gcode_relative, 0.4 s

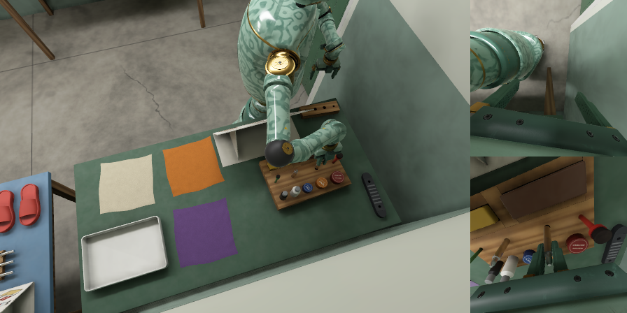R 332 -384 922, 12 -20 -97, 85 52 0, 15. L 255 154 847, 0 0 -100, 93 36 0, 110. Base. Camera 106 -910 2000, -12 37 -92, 95 31 0

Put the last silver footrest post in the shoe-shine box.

T1 G91 G1 X0.6 Y-1.1 Z-5.9 A-1.0 B-0.2 C0.1 S0.0
